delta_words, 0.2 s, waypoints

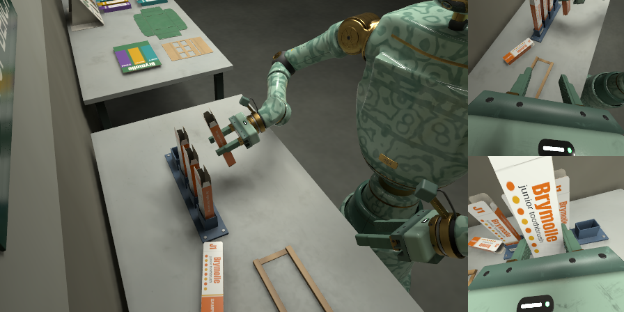R -66 689 781, -88 31 -37, -39 1 92, 52. L 252 558 376, -57 66 49, 76 21 61, 55. Base. Camera 847, -1 68 73, 100 2 0

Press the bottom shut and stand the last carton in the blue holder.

R left 64 up 5 away 65 tipnear 4 tipleft 10 close 3 L right 1 down 1 B500500500
